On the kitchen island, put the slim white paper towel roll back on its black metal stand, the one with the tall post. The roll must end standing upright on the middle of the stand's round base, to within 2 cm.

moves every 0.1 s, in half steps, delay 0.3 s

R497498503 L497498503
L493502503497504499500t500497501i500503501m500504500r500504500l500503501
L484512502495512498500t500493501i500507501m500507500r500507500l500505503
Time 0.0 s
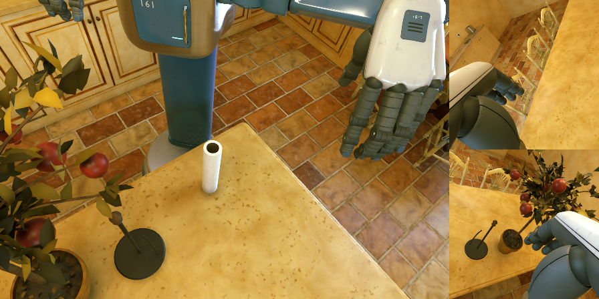C557 R433586404500600500485500401136t521485675i530648677m506649678r482650673l460647646e326540445 L561596339500600501515499599136t521516675i530351677m506351678r482350673l460353646e631603428

L473522502490520497500t500490501i500510501m500510500r500510500l500507504
L464532501486524497500t500489500i500510500m500511500r500510500l500506503
L458538503484528497500t500490500i500510500m500511500r500511500l501506503
L454542509484532497500t500490500i500510500m500511500r500511500l500506503
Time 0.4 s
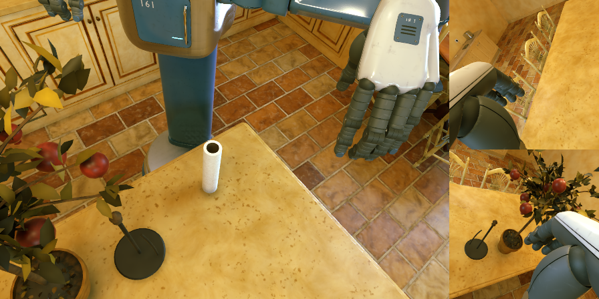C557 R433586404500600500485500401136t521485675i530648677m506649678r482650673l460647646e326540445 L558599338501600497523503597129t522508677i530359678m506358678r482357673l460358648e632604429

L454542513484534497500t500495500i500504500m500505500r500505500l500506503
L453544518483534496500t500496500i500504500m500504500r500504500l500503501
L455544521482534496500t500494500m500501500l500503501
L453544524482536498500t500498500i500501500m500502500
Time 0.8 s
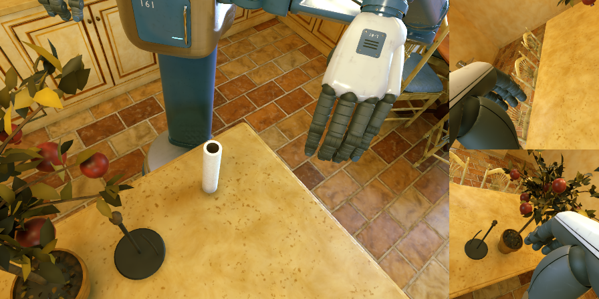C557 R433586404500600500485500401136t521485675i530648677m506649678r482650673l460647646e326540445 L549608338503599485545512589105t522497677i530371678m506371678r482370673l460366652e635607435

L457544527484536497500t500497500i500501500
L457544529484534497500t500502500
L458542531484534497500
L461542534484534497500
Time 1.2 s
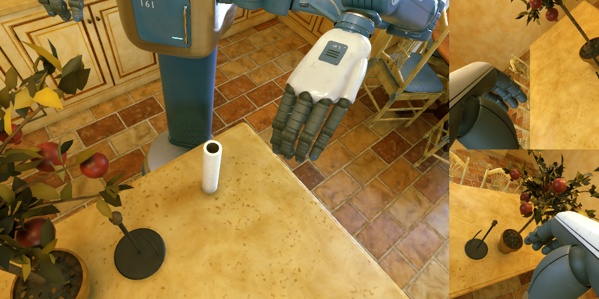C557 R433586404500600500485500401136t521485675i530648677m506649678r482650673l460647646e326540445 L540617342501596473566520572099t522493677i530372678m506372678r482372673l461372655e638610443

L462542536484536497500
L463544537484536497500
L465544539484534497500
L467544538484534497500
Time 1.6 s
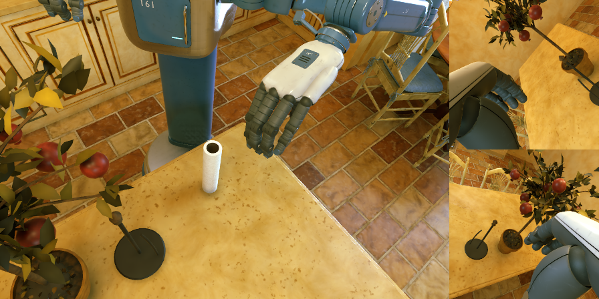C557 R433586404500600500485500401136t521485675i530648677m506649678r482650673l460647646e326540445 L532626347496592462582524551100t522494677i530373678m506373678r482372673l461372655e640611451

L468546540484536497500
L468544540484536497500
L470546541486534497500
L472546540485534495500
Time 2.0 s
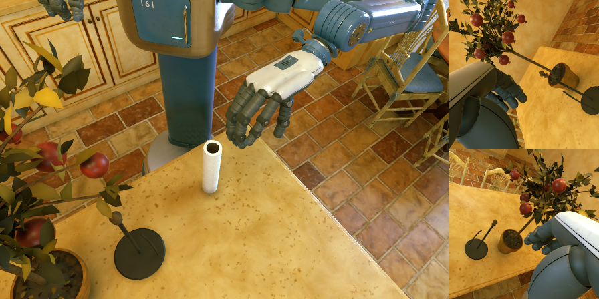C557 R433586404500600500485500401136t521485675i530648677m506649678r482650673l460647646e326540445 L525636354488587452593527525100t522494677i530373678m506373678r482372673l461372655e641611458

L474548540483534496500
L476548539483536496500
L479548540485536495500l500497499
L481550539485534495500
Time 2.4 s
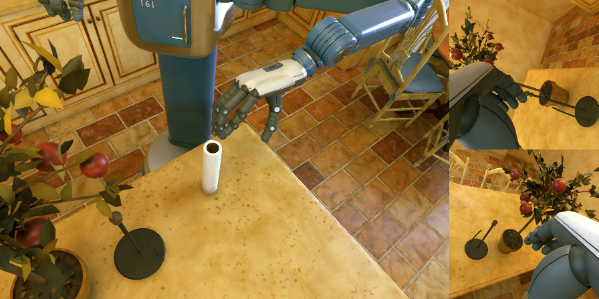C557 R433586404500600500485500401136t521485675i530648677m506649678r482650673l460647646e326540444 L519645361478581446597525498100t522494677i530373678m506373678r482372673l461372655e642611463

L481552539486534497500
L482552539485534495500
L484552538485536495500
L485552535485536495500
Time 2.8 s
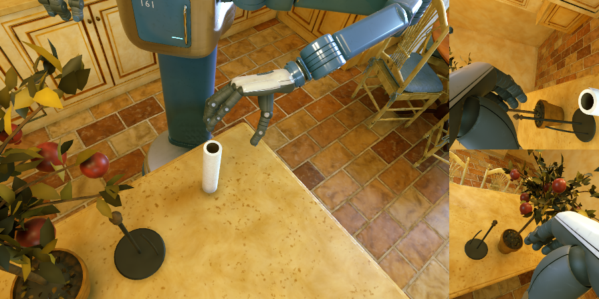C557 R433586404500600500485500401136t521485675i530648677m506649678r482650673l460647646e326540444 L514656369467575443594520471100t522494677i530373678m506373678r482372673l461370654e642611465

L489554532485534495500
L492556531485534493500
L494554530487532494500
L495548527487530494500
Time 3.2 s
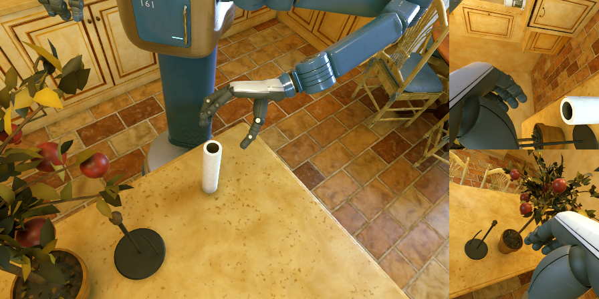C557 R433586404500600500485500401136t521485675i530648677m506649678r482650673l460647646e326540444 L511667376455570444584511446100t522494677i530373678m506373678r482372673l461369654e642612464

L496540523490524495500
L497532516492520496500
L498520511497512497500
hold
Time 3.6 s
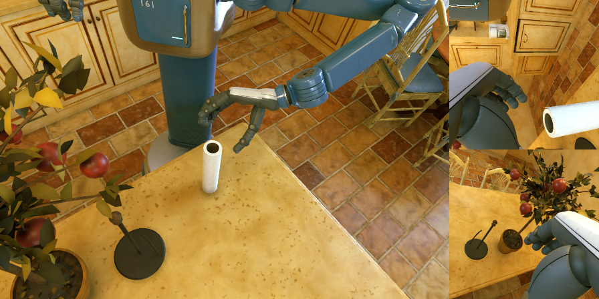C557 R433586404500600500485500401136t521485675i530648677m506649678r482650673l460647646e326540444 L509678381445565448570502429100t522494677i530373678m506373678r482372673l461369654e642614460

hold
L499496503499500498500
hold
L496500501t500497500i500501500m500502500r500502500l500502501
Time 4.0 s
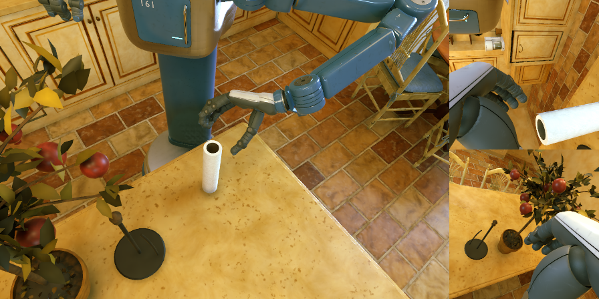C557 R433586404500600500485500401136t521485675i530648677m506649678r482650673l460647646e326540444 L509680383443565450566501425100t522494677i530373678m506373678r482372673l461369654e642614459

L490514497499500503500t500494500i500505500m500506500r500506500l500505501
L487528494496500506500t500491500i500508500m500509500r500509500l500508501
L484542491491500510500t500489500i500510500m500510500r500510500l500509500
L484552491488500513500t500489500i500511500m500511500r500511500l499510500
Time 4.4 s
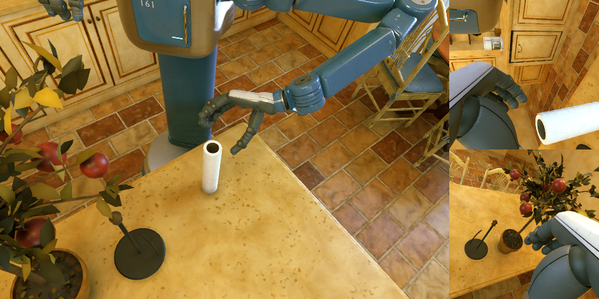C557 R433586404500600500485500401136t521485675i530648677m506649678r482650673l460647646e326540444 L509682382443565450566500425096t522492677i530374678m506375678r482374673l461372655e641615458

L486558492486500514500t500489500i500511500m500511500r500511500l499510500
L490558495485500512500t500490500i500511500m500511500r500511500l500510500
L492550496490500508500t499491500i500511500m500511500r500511500l500510500
L493540498495500504500t499491500i500511500m500511500r500511500l500511500
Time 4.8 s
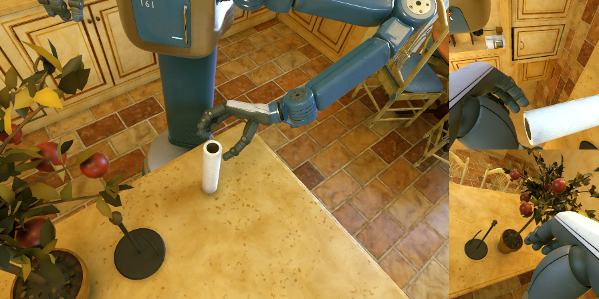C557 R433586404500600500485500401136t521485675i530648677m506649678r482650673l460647646e326540444 L505692379437555445566500425069t522479677i530388678m506388678r482388673l461385655e641618454

L494528500t500491500i500506500m500505500r500505500l500505500
L496518500t501499499i500501499m500500499r500504500l500505500
L496510501t503492498i500503499m500500499
Lt503487497i500507498m500503498
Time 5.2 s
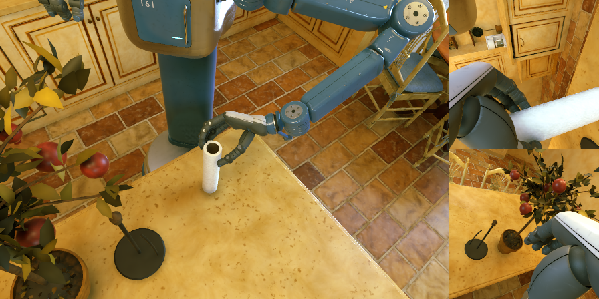C557 R433586404500600500485500401136t521485675i530648677m506649678r482650673l460647646e326540445 L504700378435550442566499425052t520472677i529399679m506399678r482400673l461398655e640620450

Lt503486498i500508499
Lt503486498i500510498m500505499r500502499l500501500
Lr500503499l500502500
Lt502486498m500505500
Li500509499r500501500l500502500
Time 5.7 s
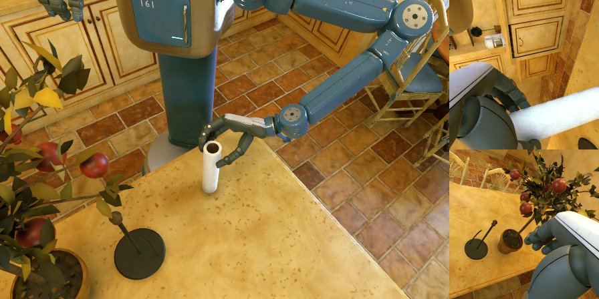C557 R433586404500600500485500401136t521485675i530648677m506649678r482650673l460647646e326540444 L504702378435550443566499425048t521469676i530400678m506400677r482402672l461401655e640621450

Lt503486498i500509499m500505500r500501500
hold
hold
hold
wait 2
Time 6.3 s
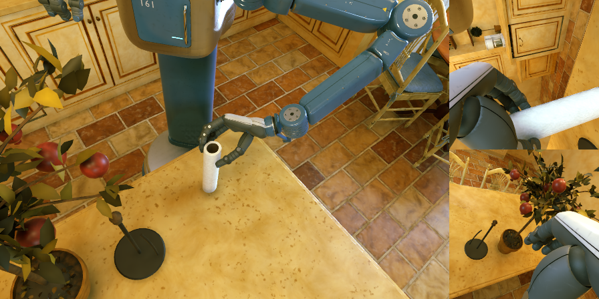C557 R433586404500600500485500401136t521485675i530648677m506649678r482650673l460647646e326540444 L504702378435550443566499425045t521467676i530401678m506401678r482403672l461402655e640621450

L496482501
L496464501t503489498r500501500
R498498505 L496442500501500502500t501490498
L496426495499500503500i500507498
L496408489498500505500m500502499
L494398485496500508500t500491499
